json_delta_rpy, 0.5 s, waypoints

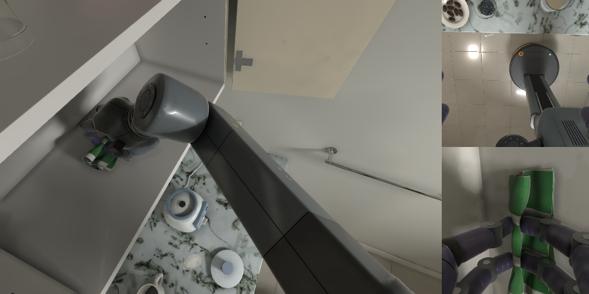R 905 -402 1469, 76 0 -65, -65 0 -76, 1, tips 22 -8 176, 22 13 175, -22 11 174, -22 -9 175. L 377 233 1616, 0 0 -100, 0 -100 0, 151, tips 22 88 176, 22 -88 176, -22 -88 176, -22 88 176. Camera 566 -247 1852, 20 -50 -85, -93 -38 0

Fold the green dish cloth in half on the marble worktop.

{"right": {"position": {"x": 23.6, "y": -2.8, "z": -5.9}, "rotation": {"roll": 0.1, "pitch": -0.1, "yaw": 0.1}, "grip": 0.00, "thumb": {"thumb_x": -0.2, "thumb_y": 31.7, "thumb_z": -19.8}, "index": {"index_x": 0.0, "index_y": -42.0, "index_z": -25.9}, "middle": {"middle_x": 0.0, "middle_y": -39.2, "middle_z": -24.5}, "ring": {"ring_x": 0.0, "ring_y": 40.7, "ring_z": -25.9}}, "left": {"position": {"x": 1.7, "y": 1.8, "z": -0.6}, "rotation": {"roll": 0.0, "pitch": 0.1, "yaw": 0.1}}}
